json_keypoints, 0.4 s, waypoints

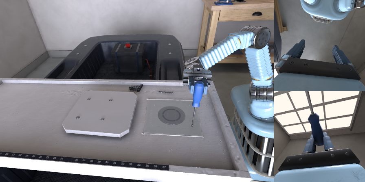R 452 -643 964, 98 -10 19, 10 99 1, 28. L 311 -32 962, 0 0 -100, 0 100 0, 94. Camera 925 -758 1298, -80 -14 -59, -13 99 -7
{"right": {"points": [335.3, -630.5, 940.4, 449.9, -666.8, 963.4, 454.9, -618.7, 963.8]}, "left": {"points": [311.3, -31.8, 1081.5, 311.2, 25.3, 961.6, 311.1, -88.7, 961.5]}}

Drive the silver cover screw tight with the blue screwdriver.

{"right": {"points": [337.7, -667.9, 937.7, 454.8, -653.0, 961.3, 450.6, -633.4, 961.4]}, "left": {"points": [311.4, -31.9, 1081.3, 311.3, 25.2, 961.4, 311.2, -88.8, 961.3]}}
